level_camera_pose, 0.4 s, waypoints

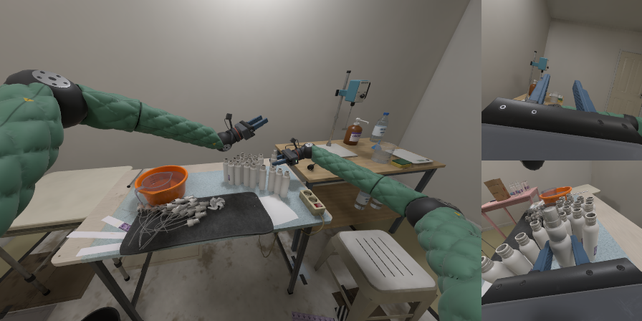R 175 418 769, -95 24 -17, -18 0 98, 34. L 99 179 741, 86 -40 32, 34 0 -94, 45. Camera 541, 0 47 88, 100 0 0
R544604442405524483482500598034 L525545435586460532534500406045

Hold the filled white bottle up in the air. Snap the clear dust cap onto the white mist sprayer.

R544610442405524483482499598024
